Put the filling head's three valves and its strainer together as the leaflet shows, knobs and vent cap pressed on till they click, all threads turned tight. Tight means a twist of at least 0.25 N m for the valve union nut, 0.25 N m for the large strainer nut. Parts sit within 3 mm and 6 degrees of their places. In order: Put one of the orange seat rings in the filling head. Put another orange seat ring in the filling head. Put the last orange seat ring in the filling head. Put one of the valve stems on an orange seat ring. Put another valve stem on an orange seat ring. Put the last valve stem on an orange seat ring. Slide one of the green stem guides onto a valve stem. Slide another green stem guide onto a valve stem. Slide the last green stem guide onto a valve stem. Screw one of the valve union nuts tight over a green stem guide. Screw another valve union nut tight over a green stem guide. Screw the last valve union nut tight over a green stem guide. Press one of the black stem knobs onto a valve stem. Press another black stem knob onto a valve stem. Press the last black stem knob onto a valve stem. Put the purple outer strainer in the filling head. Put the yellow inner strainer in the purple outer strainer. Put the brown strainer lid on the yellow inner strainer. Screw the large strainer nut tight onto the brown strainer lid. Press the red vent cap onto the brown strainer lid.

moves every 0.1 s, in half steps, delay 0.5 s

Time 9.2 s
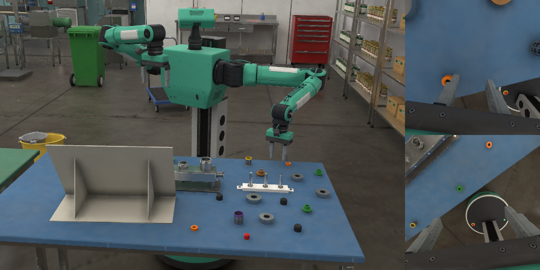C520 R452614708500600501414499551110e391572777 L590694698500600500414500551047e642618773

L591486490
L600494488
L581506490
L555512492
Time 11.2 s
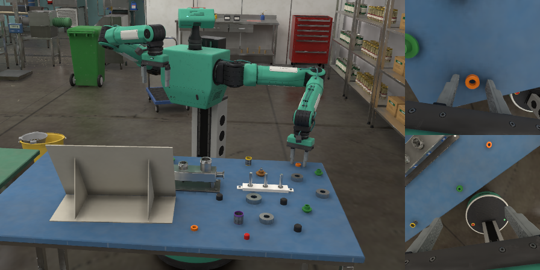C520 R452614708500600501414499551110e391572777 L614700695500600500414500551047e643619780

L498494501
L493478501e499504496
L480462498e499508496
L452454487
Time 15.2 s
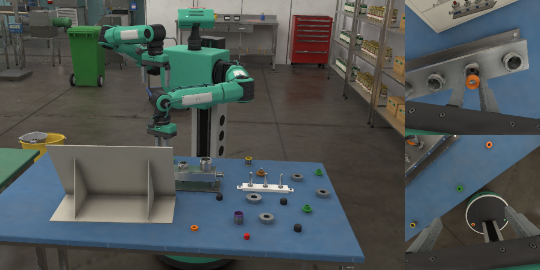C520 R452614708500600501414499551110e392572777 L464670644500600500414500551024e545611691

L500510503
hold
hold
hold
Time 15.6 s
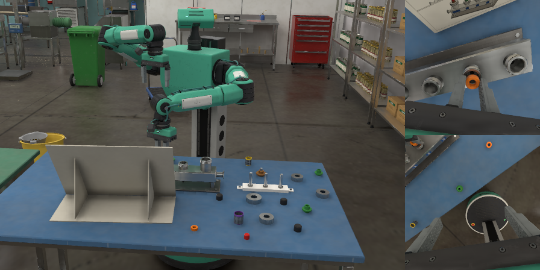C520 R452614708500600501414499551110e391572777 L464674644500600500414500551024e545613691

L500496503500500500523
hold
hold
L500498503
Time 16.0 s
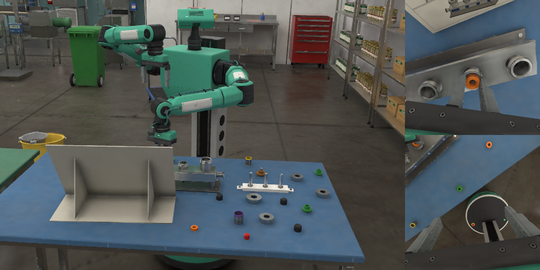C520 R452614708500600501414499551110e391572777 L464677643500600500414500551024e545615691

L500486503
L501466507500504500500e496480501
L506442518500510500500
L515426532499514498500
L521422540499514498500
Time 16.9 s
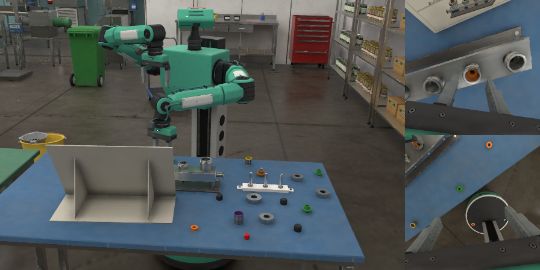C520 R452614708500600501414499551110e391572777 L465671645500600500416500554047e547611691

L503490510
hold
hold
hold
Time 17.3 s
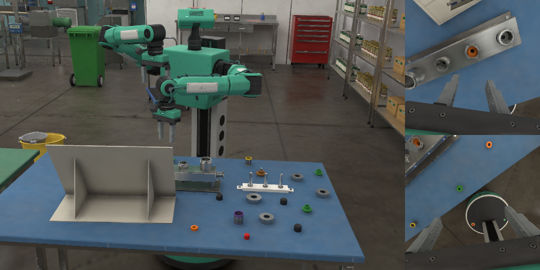C520 R452614708500600501414499551110e391572777 L469656652500600499422500562047e553606692

B502501501
B508504504
B518509507
B527514511
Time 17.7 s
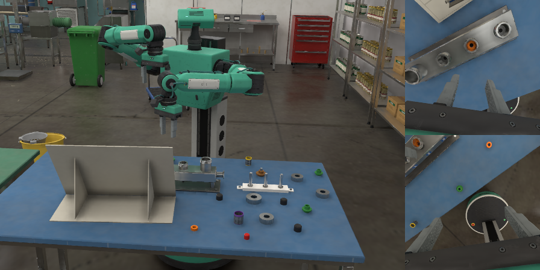C520 R452614708500600501414499551110e391572777 L470653654500600499424500565047e555605692

B535519515
B542522518
B547525520
L501494504500500500500 B551527522
B552528522
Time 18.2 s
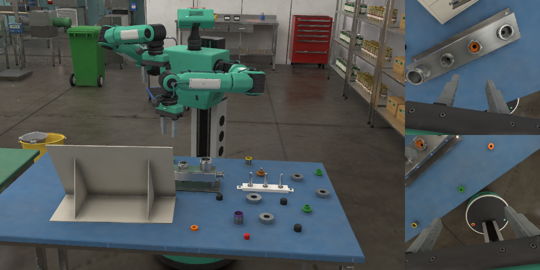C520 R453613705500600500414500550110e392572772 L471652651500600499423500564047e556605689

B552527522
B550527521
B547525520
B540521517
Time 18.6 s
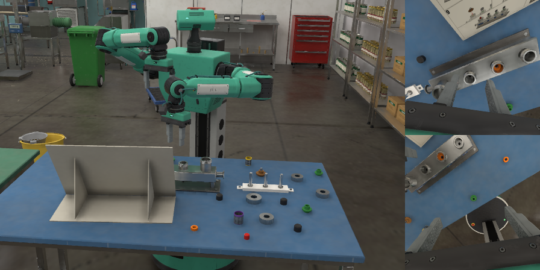C520 R459614682500600501411500546110e395572748 L480653630500600500420500560047e563605673

B533517514
B524513511
B516508507
hold
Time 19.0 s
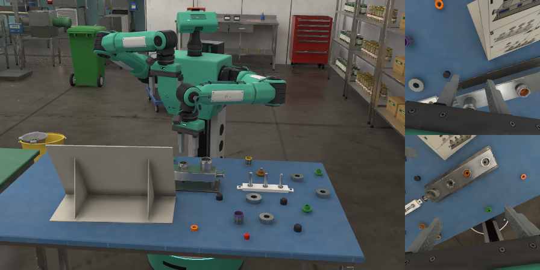C520 R468614655500600501408499540110e400572717 L493653604500600500416500555047e573604653

hold
hold
hold
hold
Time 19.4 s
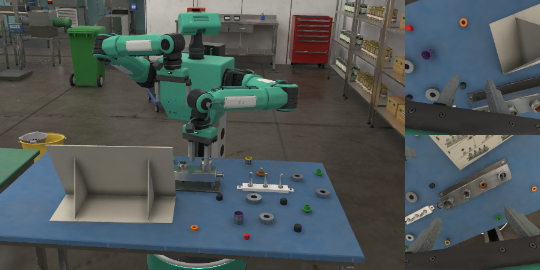C520 R475614637500600501407499536110e404572697 L502653588500600500414500551047e580604640

hold
hold
hold
hold
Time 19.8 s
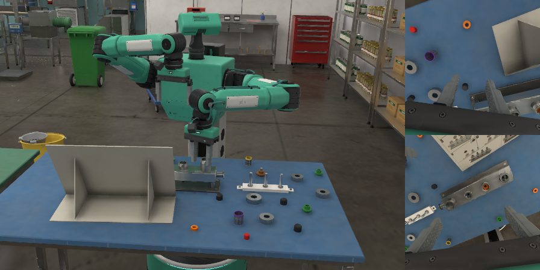C520 R476613637500600500407500536110e404572694 L503653587500600500414500551047e581604639

hold
R497502505500500500460 L500502500
R482518516500500500460 L513518490
R465538527499500498460 L524538479
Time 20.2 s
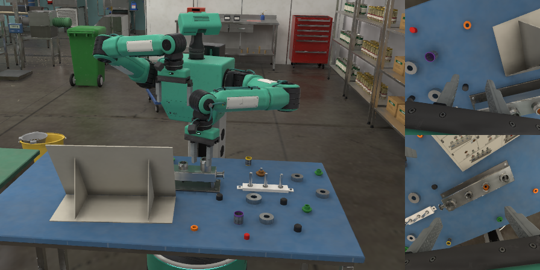C520 R476614636500600501407499536110e405572694 L503653586500600500414500551047e581605639

R447556539499500498468 L532558463
R439568548 L533570448500500500500
R432576553 L526578439
R434576552e423534532 L509578437e456536486
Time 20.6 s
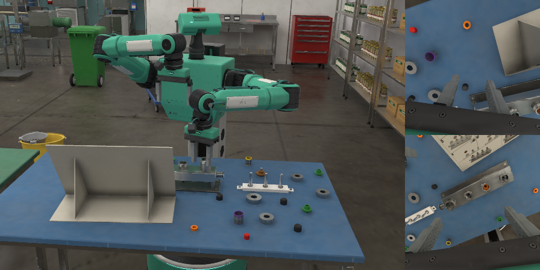C520 R476614636500600501407499536100e404572694 L503653586500600500414500551047e581605639

R435574551 L483578442e432534482
R435574553 L462576448
R434574552 L448572460
R435572551 L445566469
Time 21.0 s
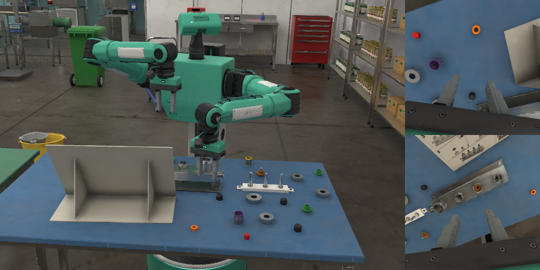C520 R466625643500600500407500536046e391577698 L509665578500600500414500551047e581610638

R435574553 L454552480
R435574553 L469534489
R435574551e444540552 L483514498498500501500
R435576551e448538554 L494502502
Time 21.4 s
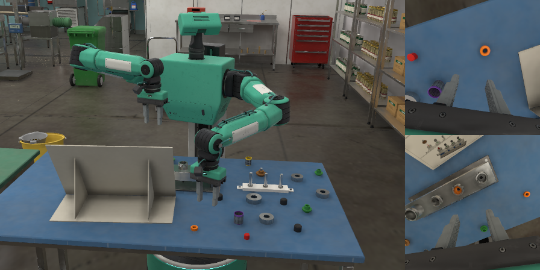C520 R453642654500600500407500536046e375585705 L508682566500600501414500551047e570618635

R438574551
R438574551
R437572549
R437574549
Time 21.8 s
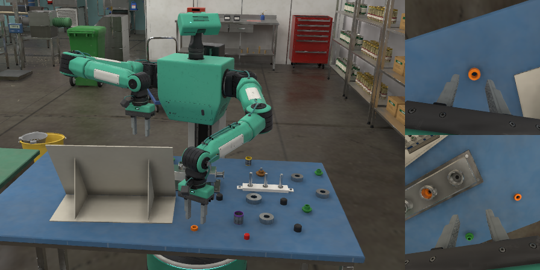C520 R439657664500600500407500536046e361594715 L499694560500600500414500551047e556625634

R437572549
R443566544e470532562
R457552536e479520547
R473532524
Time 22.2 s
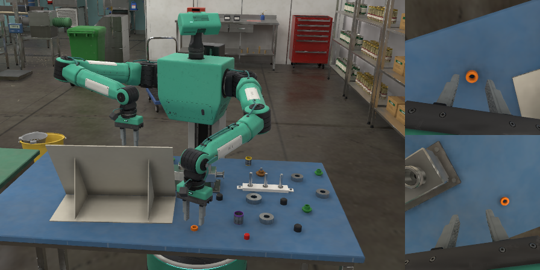C520 R426674674500600500407500536046e350602727 L498695560500600500414500551047e555625634

R487514513
hold
hold
R501498502
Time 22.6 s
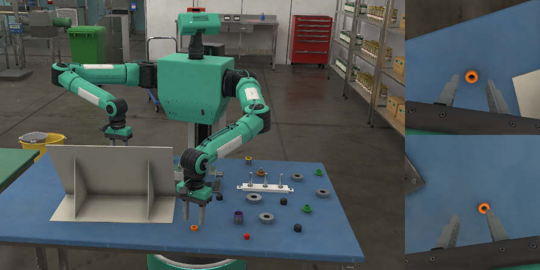C520 R412689684500600500407500536046e342611741 L498695560500600500414500551047e555626634

hold
hold
R502496503 L504498502
hold
R501498502
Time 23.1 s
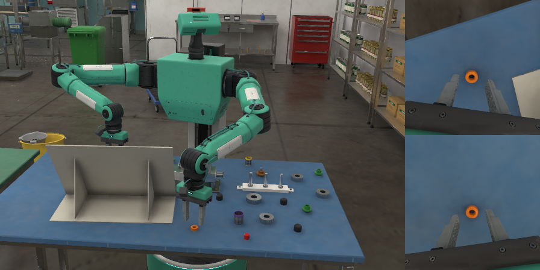C520 R408694687500600500407500536046e341612746 L498695560500600500414500551047e555625634

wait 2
L502514503
L504528505
L502530503
L501520502
L500510503
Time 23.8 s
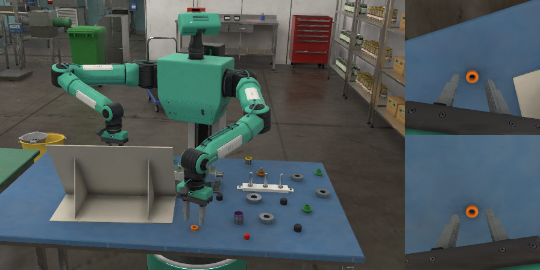C520 R408694687500600500407500536046e341612746 L498695560500600500414500551047e555626634

hold
L502498503
hold
hold
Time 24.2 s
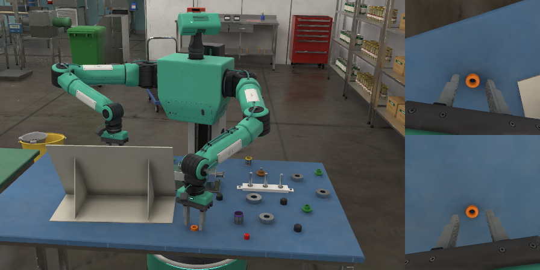C520 R408694687500600500407500536046e341612746 L498700560500600500414500551047e555628634

hold
L501498502500500500463
hold
hold
hold
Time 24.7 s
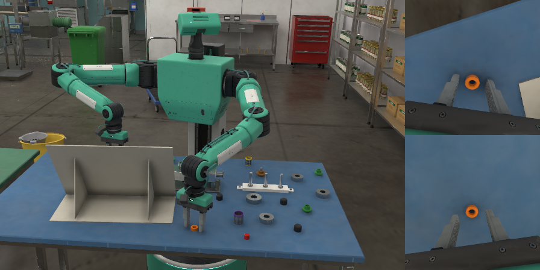C520 R408694687500600500407500536046e341612746 L498701561500600500414500551047e555629634

hold
hold
L502486503
L502468503e495480497
L501438504
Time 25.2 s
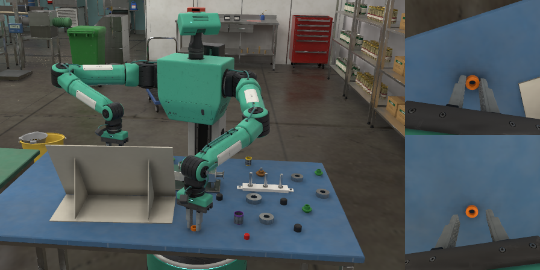C520 R408694687500600500407500536046e341612746 L498701560500600500414500551023e554629634

L499408506
L502390509
L502382509
L500382510e498446501
L499384511e491440502
L499392524
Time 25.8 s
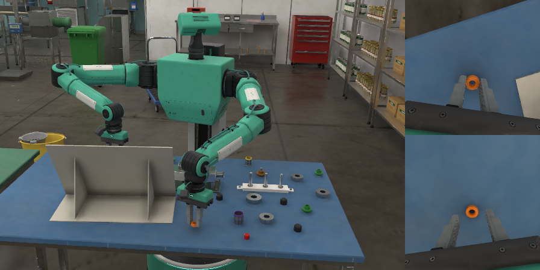C520 R408694687500600500407500536046e341613746 L499695561500600500414500551023e556625634

L495404545
L494432571
L490466594
L488494611e556496510
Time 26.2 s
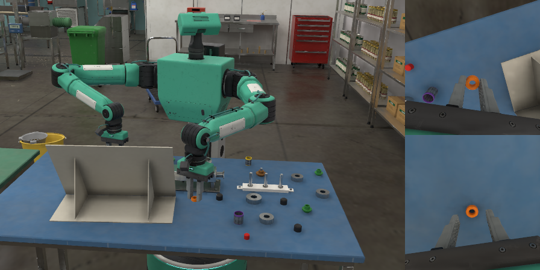C520 R408694687500600500407500536046e341612746 L498671562500600500414500551023e559614634

L485508616e547500509
L485518616e539504508
L485526616
L485532614
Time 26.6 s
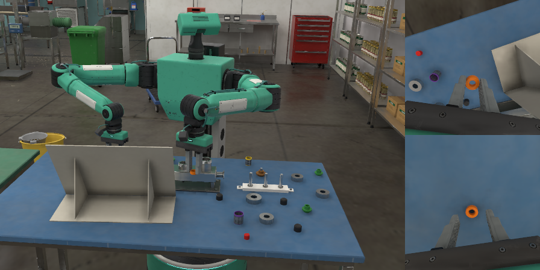C520 R408694687500600500407500536046e341612746 L497652570500600499414500551023e565604635

L485536611
L485538611502500499500
L485538611e502512499
L484540609e496508498
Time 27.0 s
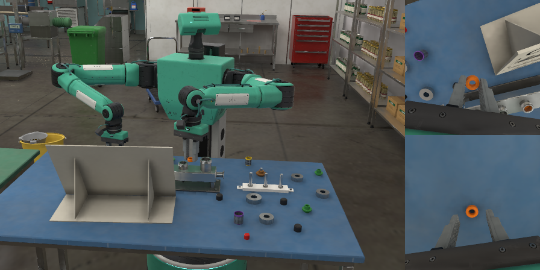C520 R408694687500600500407500536046e341612746 L493652593500600499414500551023e576603637

L486544605
L488540588
L491530563
L497520538
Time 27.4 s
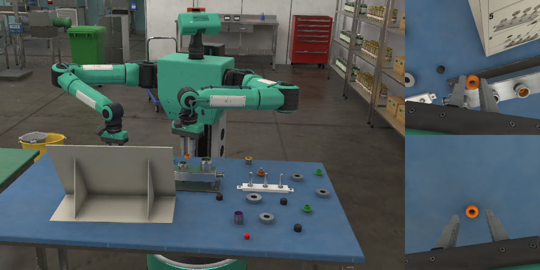C520 R408694687500600500407500536046e341612746 L490659616500600499414501551023e581607638

L500508516
L501502504
hold
hold
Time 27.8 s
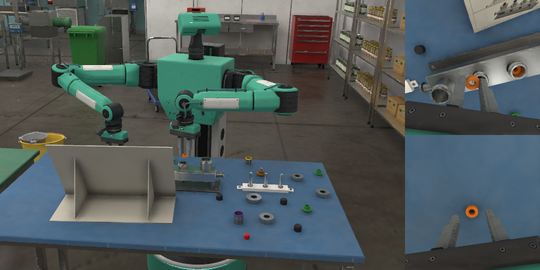C520 R408694687500600500407500536046e341613746 L487667637501600500414501551023e580609638

hold
hold
hold
hold
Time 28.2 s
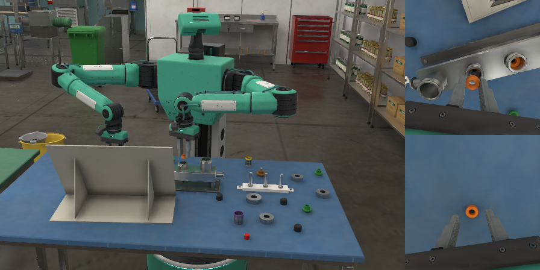C520 R408694687500600500407500536046e341613746 L486670642500600500414500551023e579610637

R503514500 L497514500
R504530502 L494530499
R502532503 L494530499
R501522502 L498520501
R501510502
L502502503
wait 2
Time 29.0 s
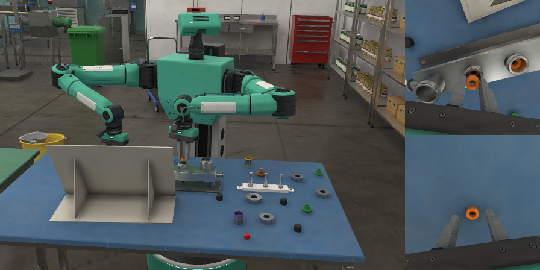C520 R409697687500600500407500536046e341614745 L485674641501600500414500551023e578612637

R501500502500500500463 L501498502500500500515
hold
hold
hold
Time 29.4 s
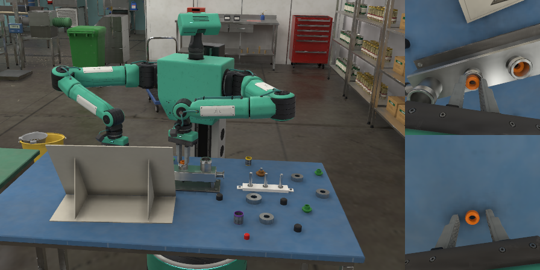C520 R409700687500600500407500536046e341616744 L485676641500600500414500551023e578613637

hold
hold
R503488500 L506484501
R505470496 L511458501
R515450483 L537446499e537474512
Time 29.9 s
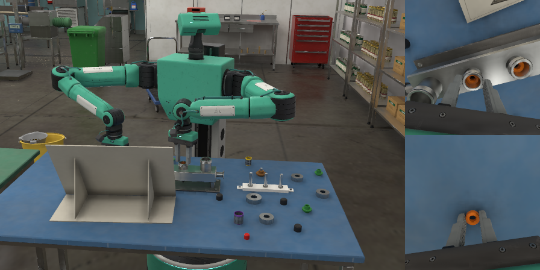C520 R409700687500600500407500536023e341616744 L485676641500600500414500551038e578613637

R533436464 L573452496e573476524
R550430443 L602470494e598486537
R557434433e541468419 L613486492
R558438429e547466417 L613494492
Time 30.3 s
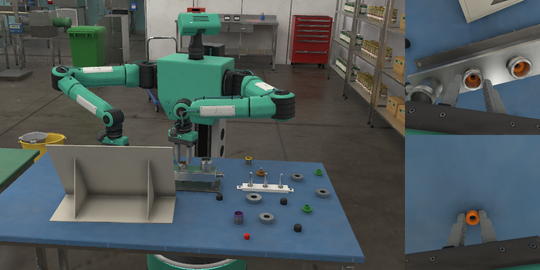C520 R409700687500600500407500536023e341616744 L485675641501600500414500551038e578613637

R557440427e548464425 L611500492
R557444427 L612506494
R559442426 L612506494
R560452425 L613510492
